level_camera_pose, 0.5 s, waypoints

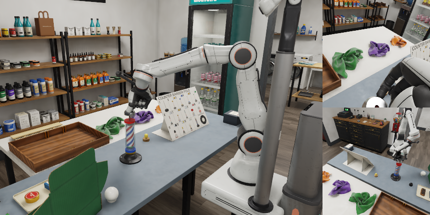R -160 444 1242, -37 93 5, 19 2 98, 29, tips 22 32 159, 23 101 161, 9 64 89, -14 61 79, -31 60 73. Base. Camera 714, 0 32 95, 100 -1 0
R460611561463593505519502598029t500500500i500500500m500500500r500500500l500500500 B500500500

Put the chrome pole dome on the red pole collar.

R460613561463593505519502598014t502511497i502489497l501500501
